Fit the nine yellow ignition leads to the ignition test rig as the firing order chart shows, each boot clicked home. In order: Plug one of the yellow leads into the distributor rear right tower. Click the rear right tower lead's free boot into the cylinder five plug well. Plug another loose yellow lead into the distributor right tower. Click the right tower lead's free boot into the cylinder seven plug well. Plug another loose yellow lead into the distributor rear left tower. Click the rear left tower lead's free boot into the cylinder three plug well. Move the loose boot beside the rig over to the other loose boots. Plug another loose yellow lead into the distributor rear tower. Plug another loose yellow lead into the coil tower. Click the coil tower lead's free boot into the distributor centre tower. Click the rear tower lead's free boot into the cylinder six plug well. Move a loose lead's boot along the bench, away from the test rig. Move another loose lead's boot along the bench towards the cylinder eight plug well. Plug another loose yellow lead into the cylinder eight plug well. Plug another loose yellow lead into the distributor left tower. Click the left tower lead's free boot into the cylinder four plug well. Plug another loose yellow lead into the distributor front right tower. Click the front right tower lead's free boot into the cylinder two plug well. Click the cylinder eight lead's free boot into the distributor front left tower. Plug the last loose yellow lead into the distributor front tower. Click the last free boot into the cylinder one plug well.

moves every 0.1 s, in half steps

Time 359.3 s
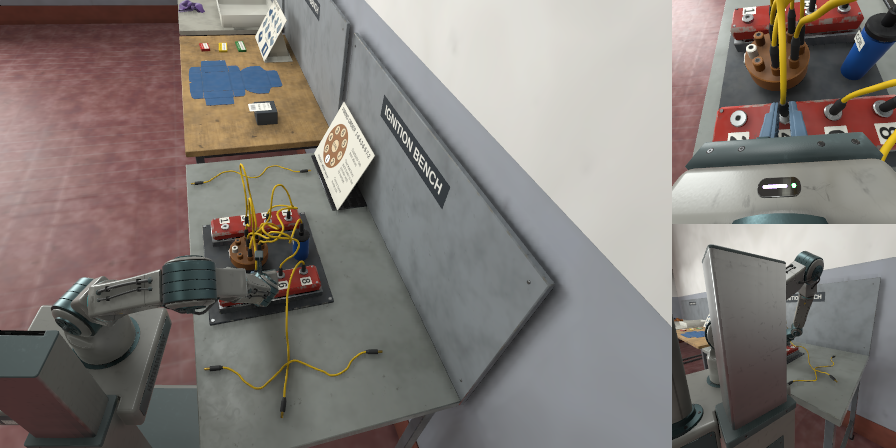C545 R458775463479564574596499527013e443669373

R498512499
R498524499
R499528502496500500500e513518501
R499528502494500499500
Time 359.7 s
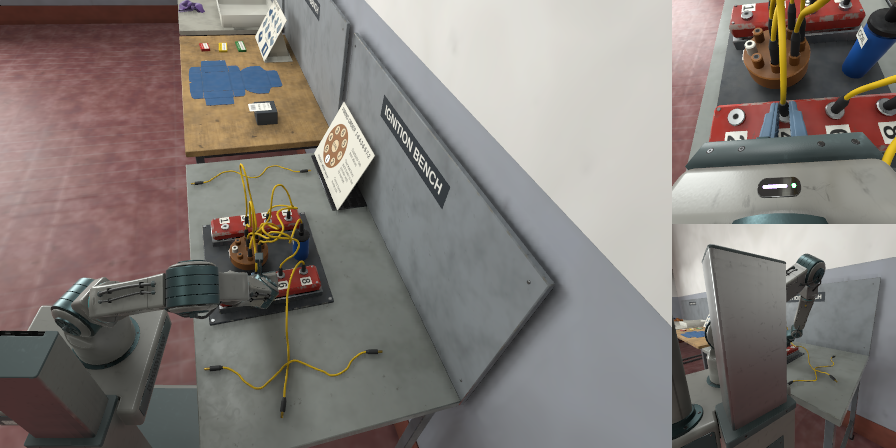C545 R458778463479564574596499527013e445671373

R498522499
R498520499500500500500
hold
hold
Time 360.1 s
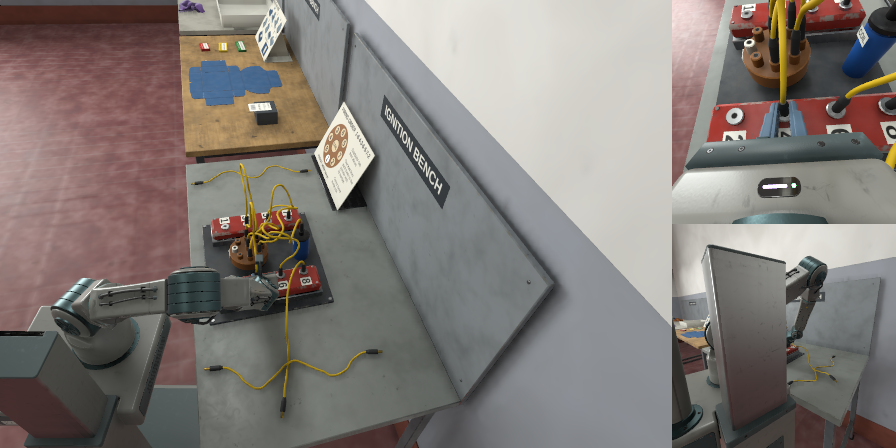C545 R458779463479563575596499528013e446673371

hold
R498508499
R498500499
R498498499
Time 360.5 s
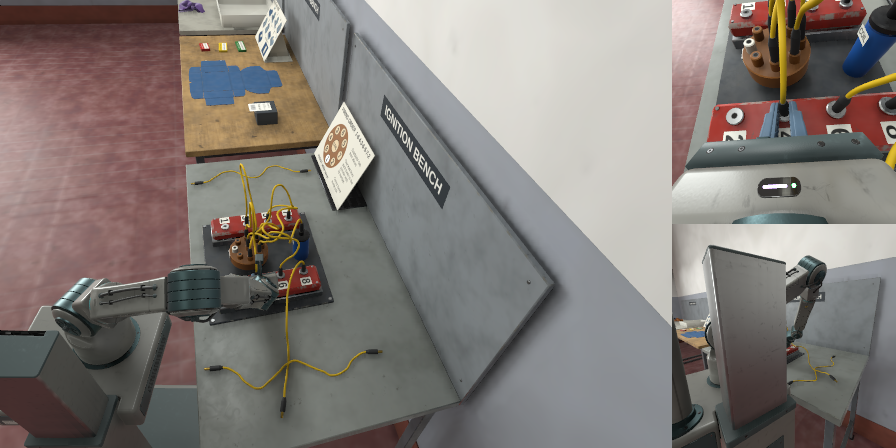C545 R458779463479563574596499528013e445672372

hold
hold
R498498499500500500511
hold
